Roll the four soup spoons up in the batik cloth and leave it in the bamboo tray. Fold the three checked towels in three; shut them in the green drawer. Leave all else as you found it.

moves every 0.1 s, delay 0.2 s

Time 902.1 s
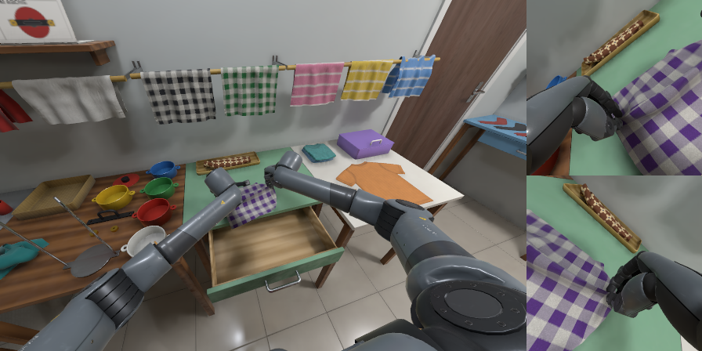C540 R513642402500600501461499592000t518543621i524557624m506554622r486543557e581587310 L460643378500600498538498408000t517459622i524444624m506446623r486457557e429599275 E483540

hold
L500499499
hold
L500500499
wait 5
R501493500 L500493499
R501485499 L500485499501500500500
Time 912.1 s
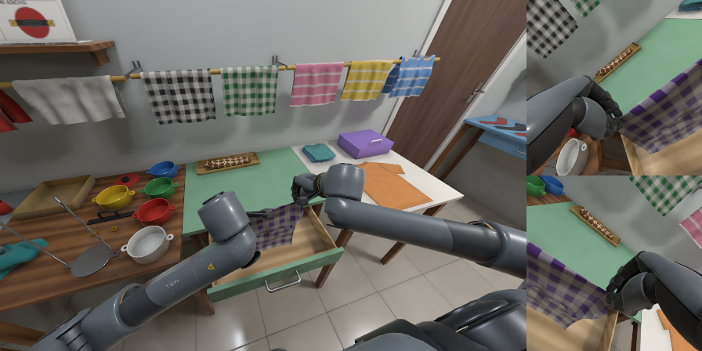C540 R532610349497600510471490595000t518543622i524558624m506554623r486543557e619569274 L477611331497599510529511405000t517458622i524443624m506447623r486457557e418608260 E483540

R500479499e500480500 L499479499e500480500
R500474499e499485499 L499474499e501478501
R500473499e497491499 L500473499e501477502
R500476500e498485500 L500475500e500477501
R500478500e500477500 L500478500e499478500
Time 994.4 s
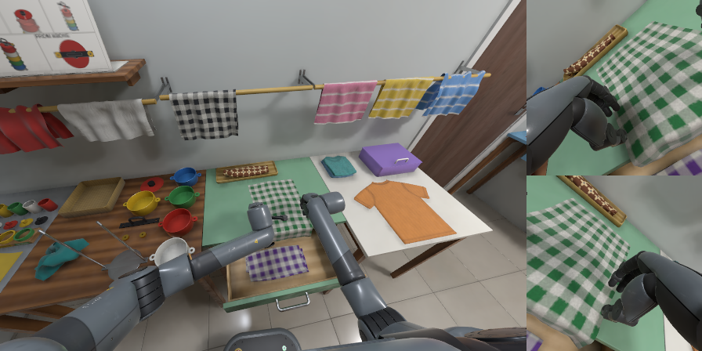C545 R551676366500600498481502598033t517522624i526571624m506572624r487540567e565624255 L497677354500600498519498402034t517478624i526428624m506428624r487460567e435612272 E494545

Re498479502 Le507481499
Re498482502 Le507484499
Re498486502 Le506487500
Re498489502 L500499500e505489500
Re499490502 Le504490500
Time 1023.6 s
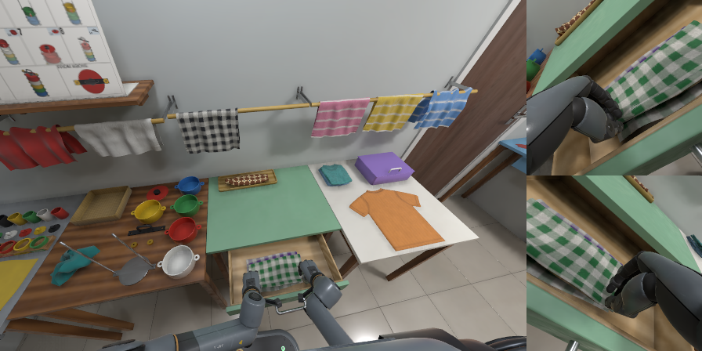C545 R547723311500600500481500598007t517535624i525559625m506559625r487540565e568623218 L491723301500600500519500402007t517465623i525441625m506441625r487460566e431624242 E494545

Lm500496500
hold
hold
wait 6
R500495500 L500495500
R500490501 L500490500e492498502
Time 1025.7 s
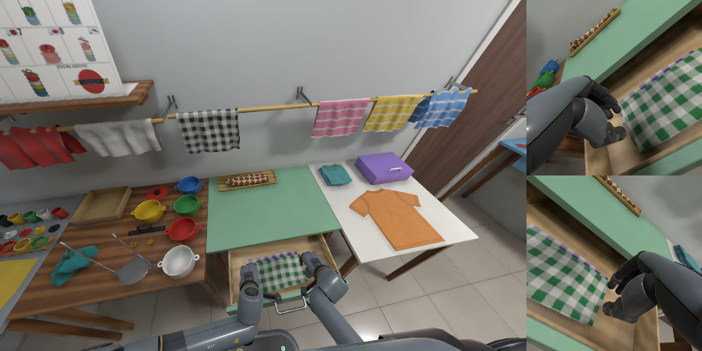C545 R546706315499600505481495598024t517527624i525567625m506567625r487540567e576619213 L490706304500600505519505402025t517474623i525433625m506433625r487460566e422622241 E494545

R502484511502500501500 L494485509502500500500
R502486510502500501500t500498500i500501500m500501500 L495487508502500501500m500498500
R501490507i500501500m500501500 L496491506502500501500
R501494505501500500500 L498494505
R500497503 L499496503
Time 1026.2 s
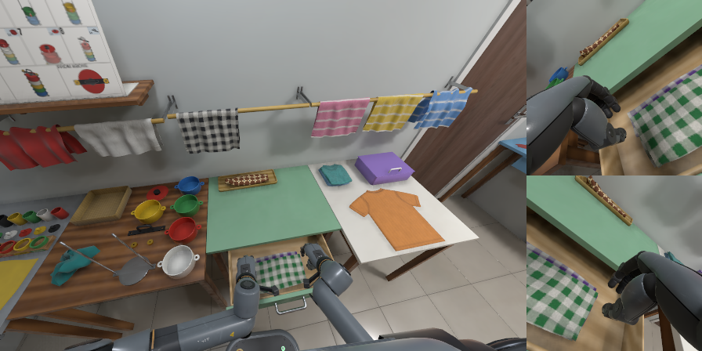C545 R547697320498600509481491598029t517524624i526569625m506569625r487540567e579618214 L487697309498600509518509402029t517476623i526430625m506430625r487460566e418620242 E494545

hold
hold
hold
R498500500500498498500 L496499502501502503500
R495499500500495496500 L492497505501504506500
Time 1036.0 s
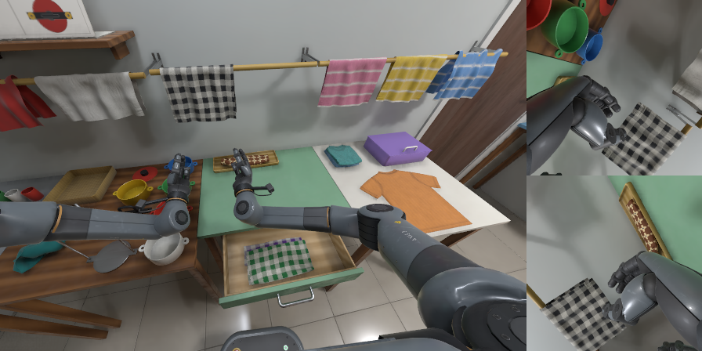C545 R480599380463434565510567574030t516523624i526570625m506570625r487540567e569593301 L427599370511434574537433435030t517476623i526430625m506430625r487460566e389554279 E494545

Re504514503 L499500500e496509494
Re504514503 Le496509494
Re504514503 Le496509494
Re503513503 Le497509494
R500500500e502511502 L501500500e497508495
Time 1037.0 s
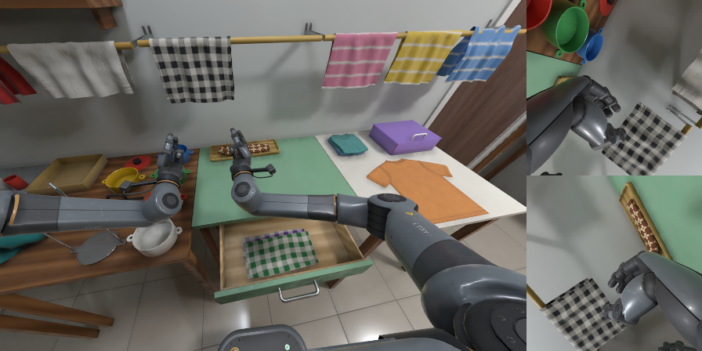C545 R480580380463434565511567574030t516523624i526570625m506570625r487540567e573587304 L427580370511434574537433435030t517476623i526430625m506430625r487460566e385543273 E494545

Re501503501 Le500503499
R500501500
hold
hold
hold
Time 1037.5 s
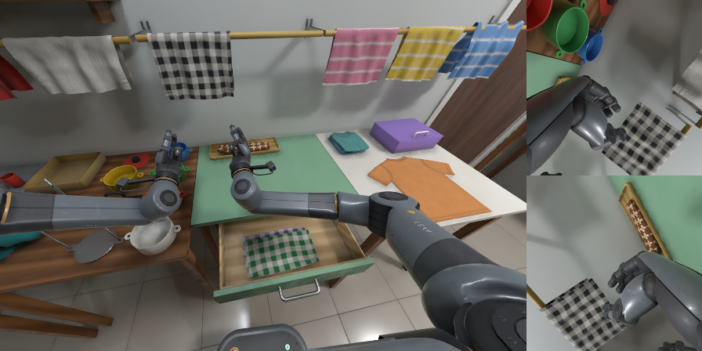C545 R480578380463434565510567574030t516523624i526570625m506570625r487540567e573586304 L427578370511434574537433435030t517476623i526430625m506430625r487460566e385542272 E494545

R499501507 L499500508
R497501516 L497500516
R494501525 L496500526
R493501532 L495500533
R492502535 L495499535
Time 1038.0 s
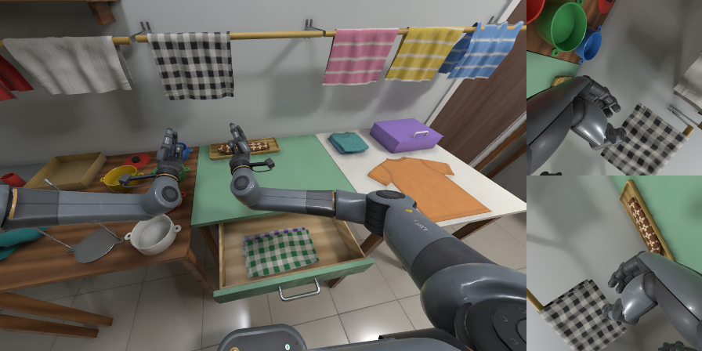C545 R479578384464433565510566574030t516523624i526570625m506570625r487540567e571586305 L426578375511434574537434435030t517476623i526430625m506430625r487460566e385542273 E494545

R493502535 L494499535
R493501534 L494499535e514503517
R493501533499499499500 L495499533e515502517
R494501526 L496499525
R497501516 L497499516
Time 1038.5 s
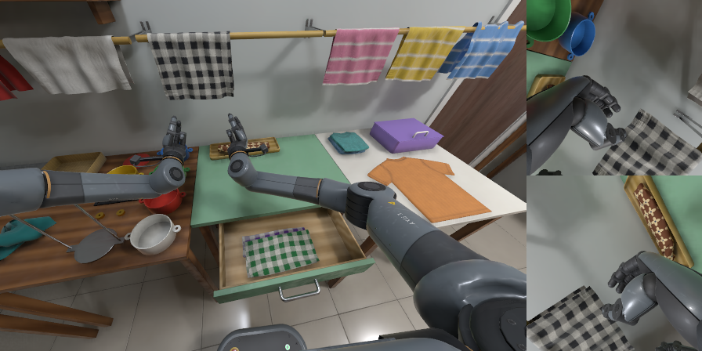C545 R475578403464433565510566574030t516523624i526570625m506570625r487540567e561583309 L423578394511433574537434435030t517476623i526430625m506430625r487460566e392545282 E494545

R499500506 L499499507
R499500501
R500500500
hold
hold
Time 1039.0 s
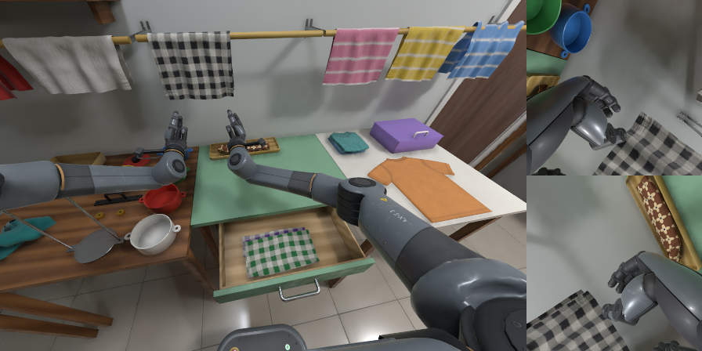C545 R474578409463434565510566574030t516523624i526570625m506570625r487540567e555581310 L422577400511434574537433435030t517476623i526430625m506430625r487460566e395546285 E494545

R499499503 L498500502
R498497506 L497499505
R497496510 L497497508
R497495513 L496495511
R497493513 L496494512
R497492513 L496493511
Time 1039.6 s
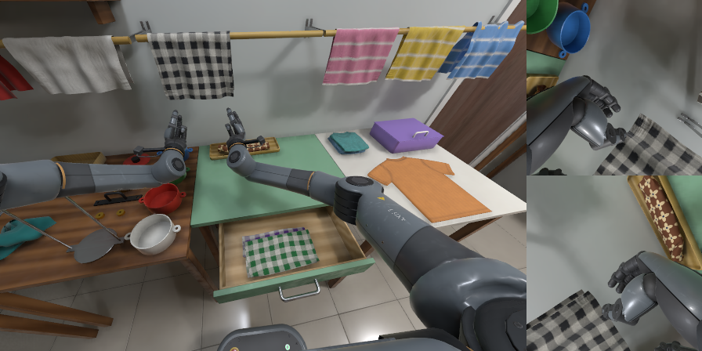C545 R473577412463434565511566574030t516523624i526570625m506570625r487540567e553579310 L421577402511434574537433435030t517476623i526430625m506430625r487460566e396546286 E494545

R497492513 L497492510
R497491512 L497492511
R497490512 L497491512
R497490512 L498490511
R498489510 L499488509
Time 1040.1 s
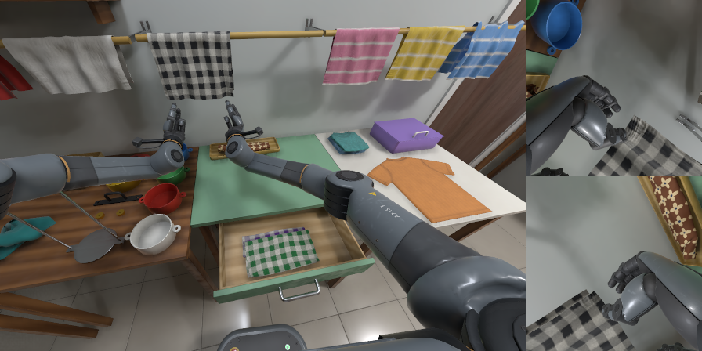C545 R472572419463433565511566574030t516523624i526570625m506570625r487540567e547576311 L419573408511434574537433435030t517476623i526430625m506430625r487460566e398546288 E494545

R499488506 L499486506
R500486503 L499486503
R501487501 L499487500
R500489500 L500489499
R500492500 L501493500
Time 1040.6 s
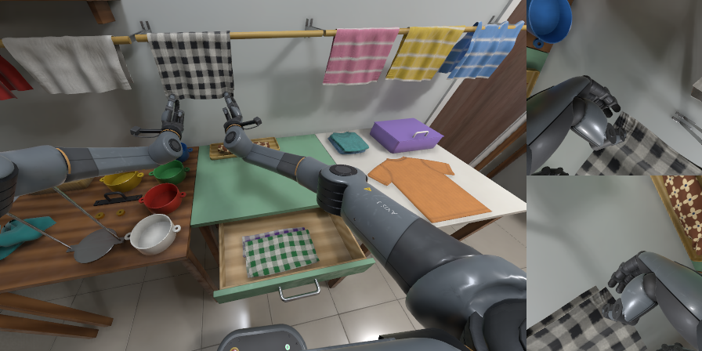C545 R471566423463433565510566574030t516523624i526570625m506570625r487540567e543572312 L418567412511434574537433435030t517476623i526430625m506430625r487460566e399544288 E494545

L500497500
L500499500
hold
R500500499
hold
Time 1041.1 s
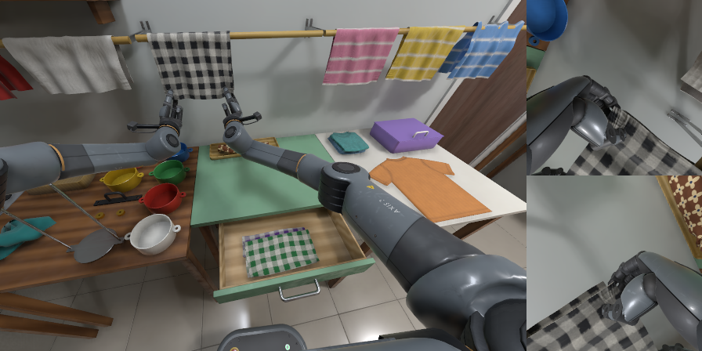C545 R471563424463434565510566574030t516523624i526570625m506570625r487540567e543571312 L418563412511434574537433435030t517476623i526430625m506430625r487460566e398543288 E494545

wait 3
Rt500501500 Lm500501500
R501499498 L500500498
R501499495i500499500m500499500 L501500495i500501500
R502499493 L501499492m500501500e498494498
R503499491t500503500i500497500m500497500 L502499491t500498501i500504500m500503500
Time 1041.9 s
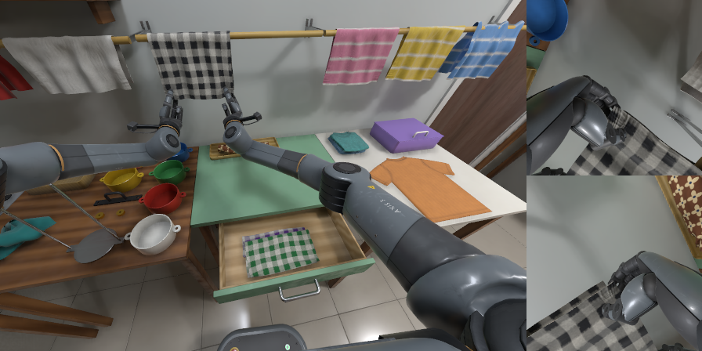C545 R471563423463434565511566574029t517524624i526570625m506570625r487540567e544572312 L418564412511434574537433435029t517476623i526430625m506430625r487460566e398543287 E494545

R503498490t500505500i499494500m500495500 L502498491t500496501i499506500m500506500
R502497491t500505500m500495500 L502498492t500495500i499506500
R501496495t500504500i499494500m500495500 L501497494t500494500i499506500m500506500
R500497497t500504500i499494500m500495500 L501497497t500494500i499506500m500506500
Rt500504500i499494500m500495500 Lt500495500i499506500m500506500
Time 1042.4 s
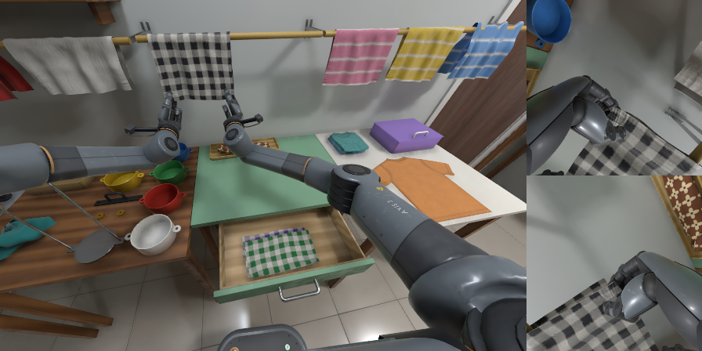C545 R472562418463434565511567574019t517529624i525564625m506564625r487540567e549573312 L419563407511434574537433435019t517472624i525437625m506436625r487460566e396540285 E494545

Rt500504500i499494500m500494500 L500499500t500494500i499507500m500506500
Rt500504500i499494500m500494500 Lt500494500i499507500m500506500
Rt500505500i499493500m500494500 Lt500494499i499507499m500506499
Rt500505500i499493499m500494500 Lt500494499i499507498m500506499
Rt500505500i499494499m500494500 Lt500494500m500506500
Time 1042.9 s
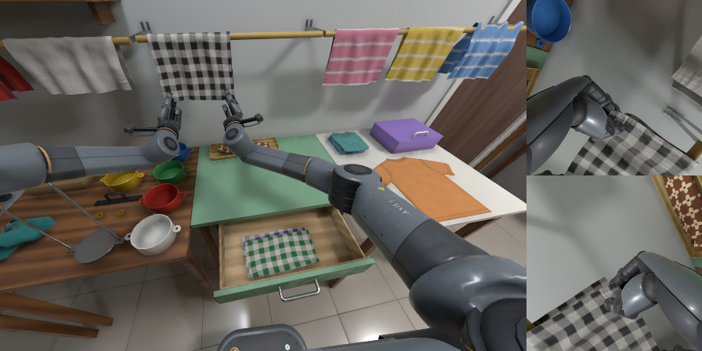C545 R472562418463434565511567574004t517535624i524555625m506556625r487540567e550573312 L419563407511434574537433435000t517463624i524447626m506446625r487460566e395540285 E494545

Rt500505500m500494500
Rt500507499m500496499 Lt502488496i499507498m500505497r500500499
Rt502513496i499493498m500494497r500500499 Lt503477491i499513495m500511494r500500497
Rt503523491i499488495m500489493r500500497 Lt504469486i499517493m500515491
Rt504531487i499484493m500485491 Lr500500497
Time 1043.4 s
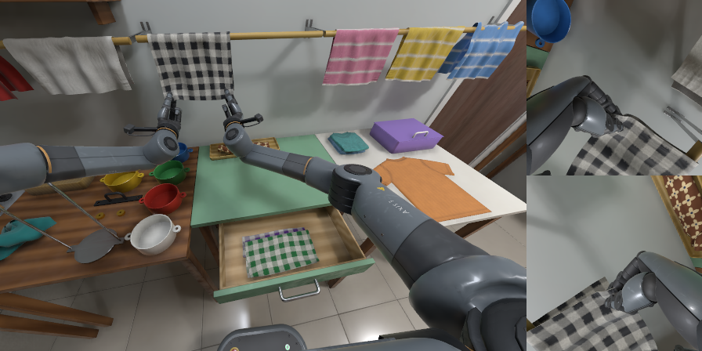C545 R472562418463434565511567574000t516537625i524550625m506550626r487540567e550573312 L419563407511434574537433435000t516462625i524449625m506449625r487460566e395540285 E494545

Rm500486492r500500497 Lr500500497
Rr500500497 Lr500500497
Rr500500497 Lr500500497
Rr500500497 Lr500500497
Rr500500497 L500499499
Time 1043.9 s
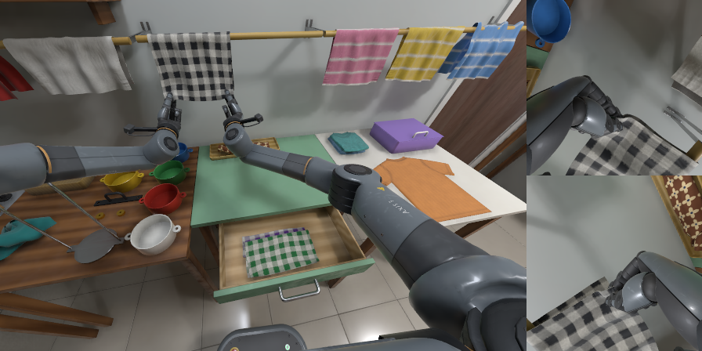C545 R472562418463434565510567574000t516539624i524550625m506548625r487541562e550573312 L419563407511434574537433435000t516461624i524451624m506450625r487460561e395540285 E494545

R501499497 L501499496r500499498
R502498493499500500500r500501498 L501498493499500500500
R502496490497500499500 L502497490498500500500r500499499
R502495487497500499500r500501499 L503496488497500499500r500499499
R503495487498500499500r500501499 L503497487497499499500r500499499
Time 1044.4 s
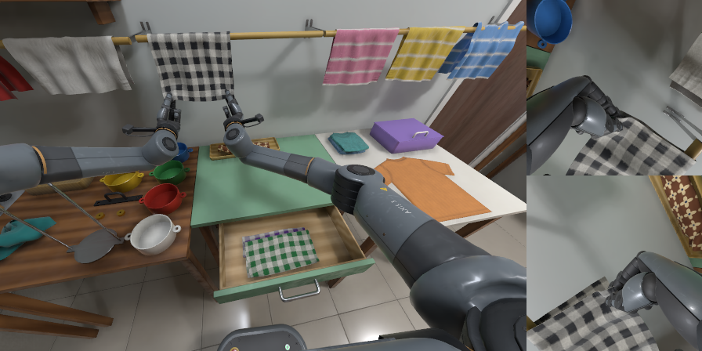C545 R473562416463435566511568573000t516539624i524550625m506548625r487541558e551573312 L419562405511435575537433436000t516461624i524451624m506450625r487459557e395539284 E494545

R503496487497500500500r500501499 L503497488497500500500
R503496488497500500500 L502497488497500500500
R502496488498500500500 L502496488497500499500
R502496489498500499500 L502496489498500499500
R502497490498500499500 L502497490498500500500
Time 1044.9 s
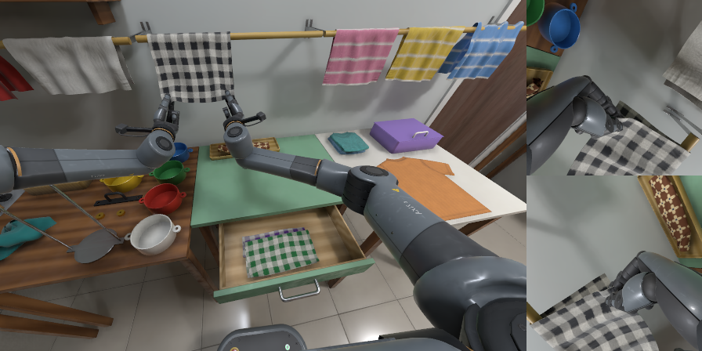C545 R474560410462439570511572569000t516539624i524550625m506548625r486543557e558574312 L421561398510439579536428440000t516461624i524451624m506450625r486458556e391536279 E494545

R502498493 L501498493
R501498496499500500500 L500499496
hold
L500500499
hold
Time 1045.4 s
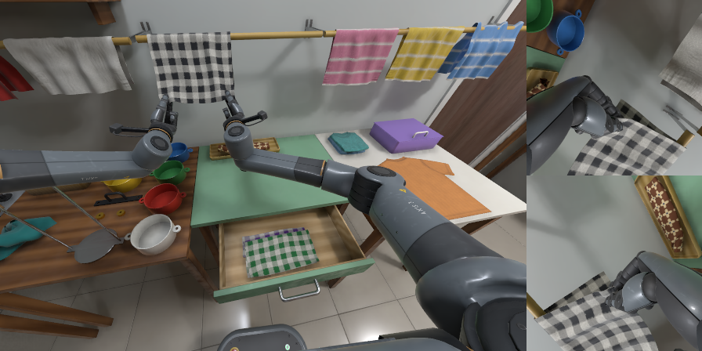C545 R474559406461442571512573567000t516539624i524550625m506548625r486543557e562574312 L421560395510441580536427442000t516461624i524451624m506451625r486458556e389534275 E494545

R500500499
hold
hold
hold
hold
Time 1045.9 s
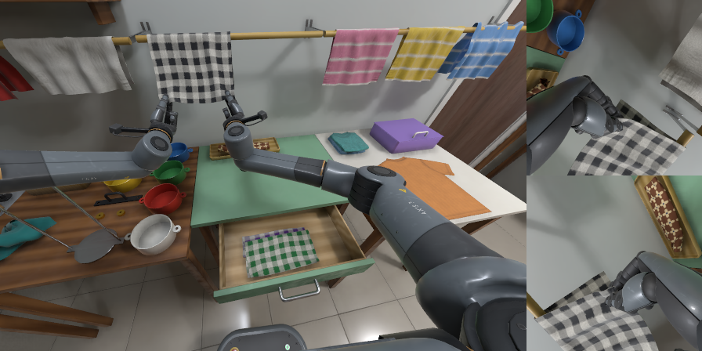C545 R474559406461442571512573567000t516539624i524550625m506548625r486543557e562574312 L421559394510441580536427442000t516461624i524451624m506451625r486458556e388534275 E494545

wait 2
L501500500499500499500e497507498
Le493519496
L500500500500500500500e491524494
Le492525494
Le494526495
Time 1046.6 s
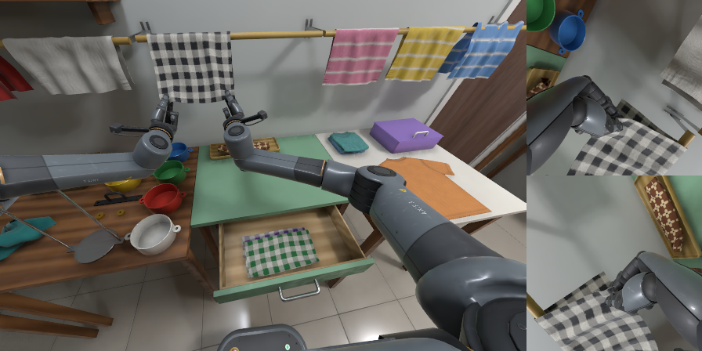C545 R474559406461442571512574567000t516539624i524550625m506548625r486543557e562574312 L422559395509442581535426443000t516461624i524451624m506451625r486458556e387537274 E494545

Le495527495
Le496526496
Le498528496
Le499527496
L501501500e500528495
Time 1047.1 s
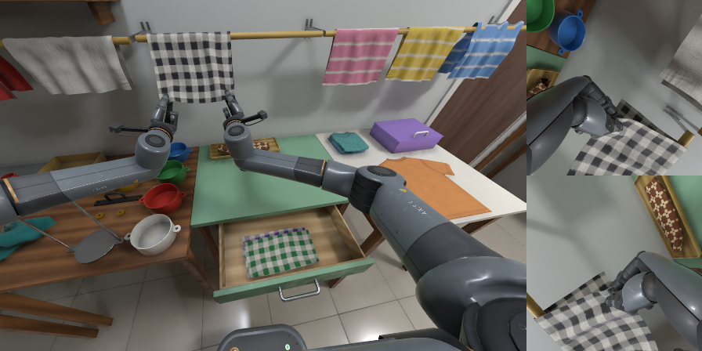C545 R474559406461442571512574567000t516539624i524550625m506548625r486543557e562574312 L421559395509442581536426442000t516461624i524451624m506451625r486458556e384551271 E494545

Le502530496
Le504533495
Le506534495
Le508534495
Le511534496
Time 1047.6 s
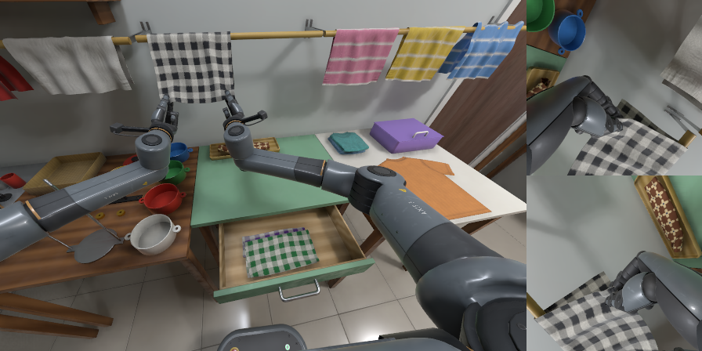C545 R474559406461442571512574567000t516539624i524550625m506548625r486543557e562574312 L422560395510442581536426443000t516461624i524451624m506451625r486458556e384567269 E494545

Le514534497
Le516534497
Le519534497
R501498496 L501498496500500499500e513523496
R503496490498500500500 L502496490499500499500e501507494
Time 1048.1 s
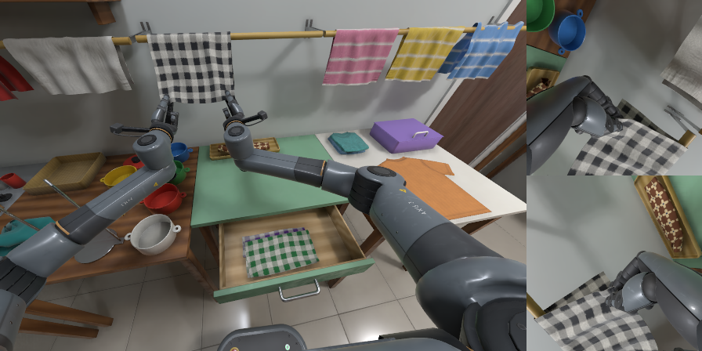C545 R474559406461442571512574567000t516539624i524550625m506548625r486543557e562574312 L422560395510442581536426442000t516461624i524451624m506451625r486458556e391585267 E494545

R505493483497500500500 L504493483497500499500e492497492
R506490477497500499500 L505490478496499499500
R507488475496500499500e516494499 L506488476496499499500
R507487475496500499500e513492500 L506488476496500499500
R507487475496500499500 L506488476496500499500
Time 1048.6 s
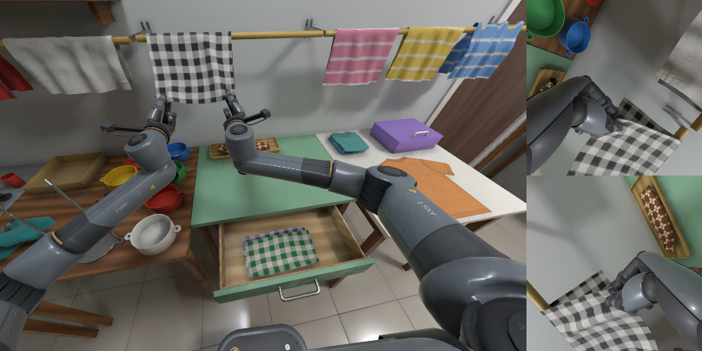C545 R476556398461445574513576563000t516539624i524550625m506547625r486543557e566573312 L423556387508445583535423446000t516461624i524451624m506451625r486458556e391589263 E494545

R507486476496500499500 L507487476496500499500
R508485477495500499500 L508486477495500499500
R508485477495500499500 L508485478495500499500
R509484477496501499500 L508484478495500499500
R509484478496501499500 L508484478495500499500
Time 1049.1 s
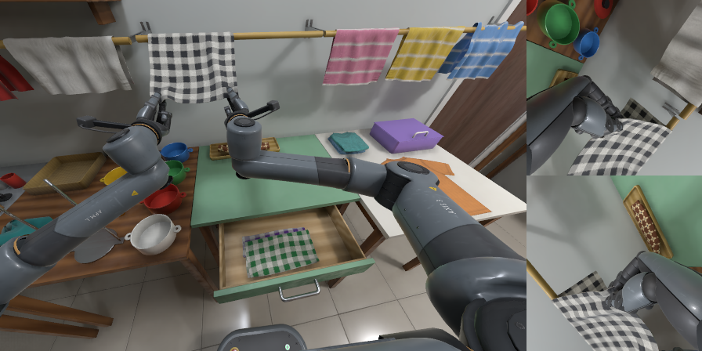C545 R480549385460453579514582556000t516539624i524550625m506547624r486543557e574570311 L427550374508452588533418453000t516461624i524451624m506451625r486458556e385583258 E494545

R509483479496500499500 L509483479496500499500
R510483480495500499500 L510482480496500500500
R511482481495500499500 L510482481495500499500
R511482481496500499500 L511482481495499499500e500492508
R511482481496500499500 L511482481495499499500
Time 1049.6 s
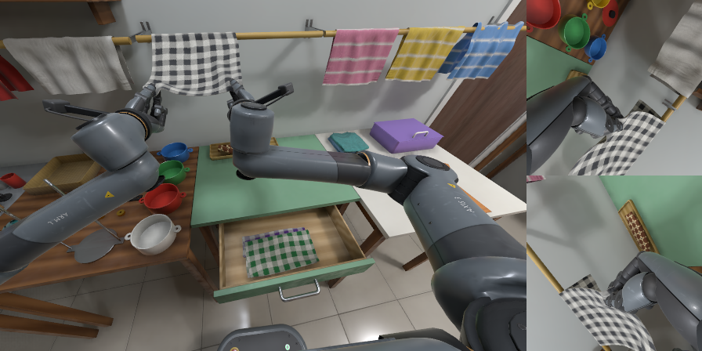C545 R485541373459461582516586549000t516539624i524550625m506547624r486543557e579566310 L432541363508460591532414460000t516461624i524451624m506451625r486458556e381576257 E494545

R512482482495500499500 L512482482495500499500
R512482482495500499500 L512482482495500499500
R513482482495501499500 L512481482496500499500
R514482483495501499500 L514481483495500499500e508494521
R514482484495500499500 L515482483495500499500e522507533
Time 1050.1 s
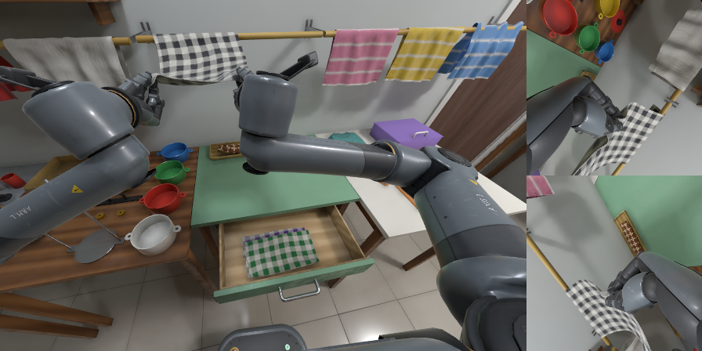C545 R491531363459469585517590541000t516539624i524550625m506547624r486543557e583561310 L438532352506468595531410468000t516461624i524451624m506451625r486458556e382570262 E494545

R515482485495500499500 L516482484495500499500e529511538
R516483485495500499500 L517483485494500499500e525498534
R517483485495500499500 L517482485495500499500e516481526
R517482485495500499500 L517482485495500499500e508470519
R516483487496501499500 L516483486495500499500e506467515
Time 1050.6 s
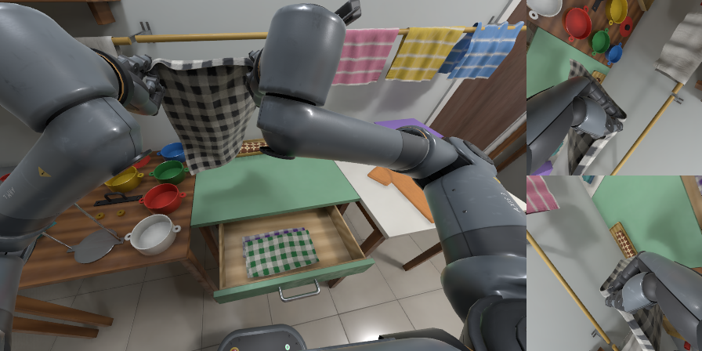C545 R499522354458478588518593532000t516539624i524550625m506547624r486543557e586555309 L446523343506478597529407477000t516461624i524451624m506451625r486458556e391570277 E494545

R515485489496501499500 L515485489496500499500e504467510
R512489492496500499500 L512489492496500499500e503471506
R509492495e505492497 L508492494e499477502
R505495497499500499500e505493497 L504495497499500500500e499486500
Re502496499 L501498499e499495500
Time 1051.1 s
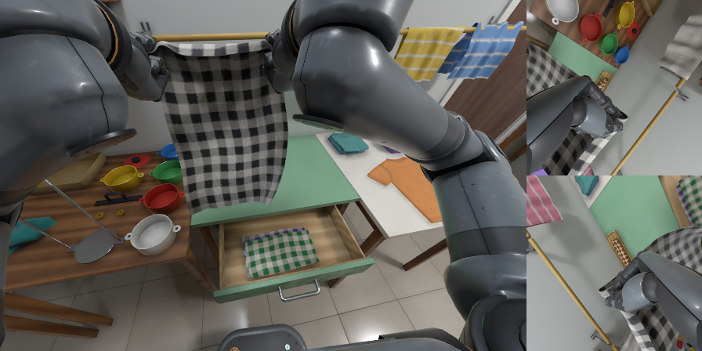C545 R507514348458485590520595525000t516539624i524550625m506546624r486543557e588551308 L454515338506485599527405484000t516461624i524451624m506451625r486458556e394554284 E494545

hold
hold
hold
hold
hold
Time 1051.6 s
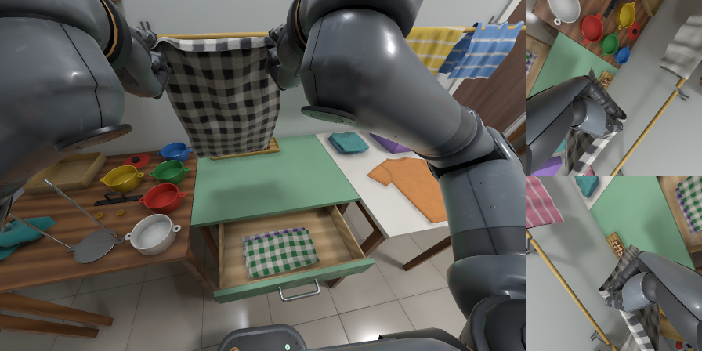C545 R508513347458486590520595524000t516539624i524550625m506546624r486543557e589549307 L455514337506486599527405485000t516461624i524451624m506451625r486458556e394550284 E494545

hold
R503502505 L504502504499500500500e500496501
R507505510499500500500 L508505509e501492500
R513507515 L512507515499500500500e500489500
R515509520499500500500 L515509520e501486500
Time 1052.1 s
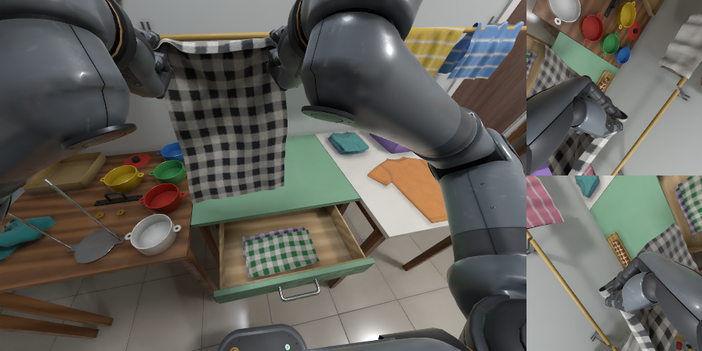C545 R509514349458486590521595524000t516539624i524550625m506546624r486543557e590550307 L456515338506486599527405485000t516461624i524451624m506451625r486458556e394550284 E494545

R515510522499500500500 L515510522499500500500e503487502
R515510522499500500500 L514511522498500500500e507492506
R514510522499500500500 L513511522e509499509
R513511523498500500500 L513511522499501500500
R512511523 L513511522499501499500
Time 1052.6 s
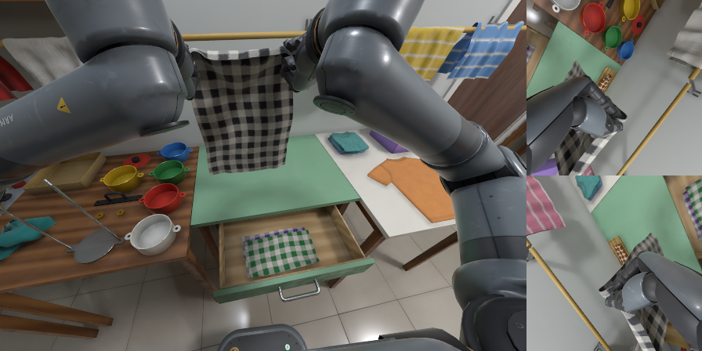C545 R517519360458488590520595522000t516539624i524550625m506546624r486543557e596555303 L463520349505489599527405488000t516461624i524451624m506451625r486458556e396544286 E494545

R512511523499500499500 L511511523498500499500
R511511523499501499500 L510511523
R510511524499501500500 L510511523
R509512524499500500500 L510511524499501500500
R508512524 L509511524
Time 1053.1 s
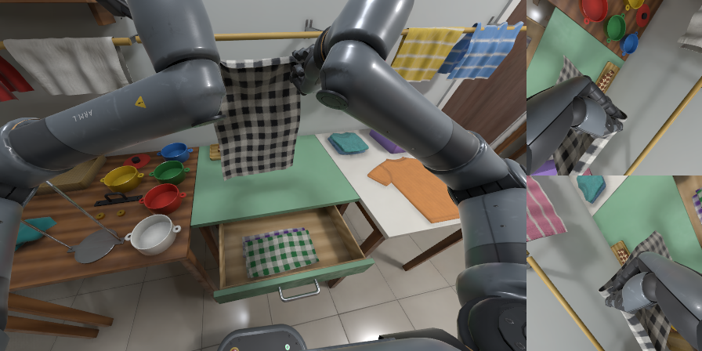C545 R523526373458491590521596519000t516539624i524550625m506546624r486543557e600559299 L470527362505491599526404490000t516461624i524451624m506451625r486458556e402546291 E494545

R508511525499500500500 L508511524499500500500
R508511525 L508511524
R507511524499500500500e496508502 L507512525
R506512525e495507503 L506511525499500500500
R505511525499500500500 L505511525
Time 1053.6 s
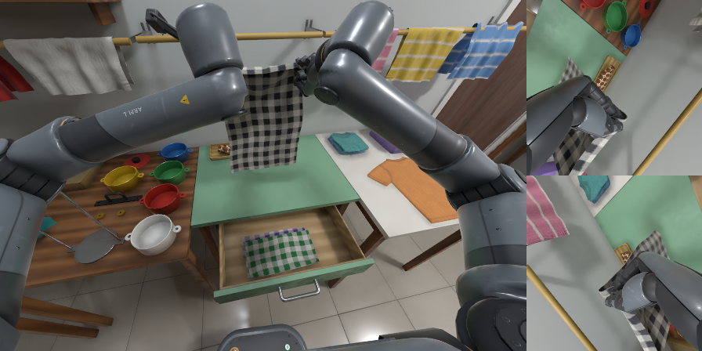C545 R528532386458493591521596518000t516539624i524550625m506546624r486543557e601562298 L474533376505493600526404492000t516461624i524451624m506451625r486458556e408547295 E494545

R504511525 L505511525
R503511525499500500500 L503512525e512510507
R502512525 L502512524499501499500e512511507
R501513526499500500500 L501513525
R500513525499500500500 L501512525499500500500
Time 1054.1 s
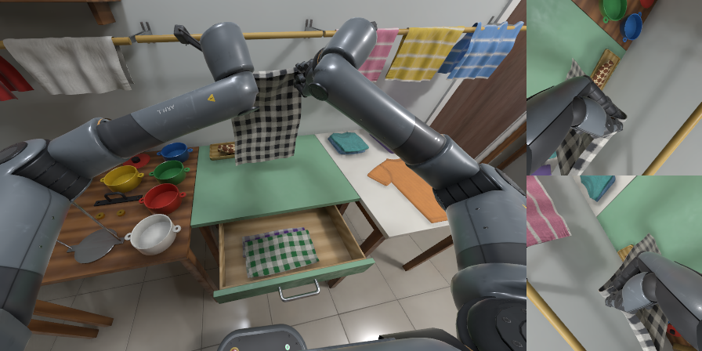C545 R531538400458494591522596516000t516539624i524550625m506546624r486543557e598563301 L477539390505494600526404493000t516461624i524451624m506451625r486458556e414549299 E494545

R500512525499500499500 L500512525498500500500
R499512525498500499500 L499512524
R498511523 L498511523
R497510520499500500500 L498510520499500500500
R498507515 L498507515
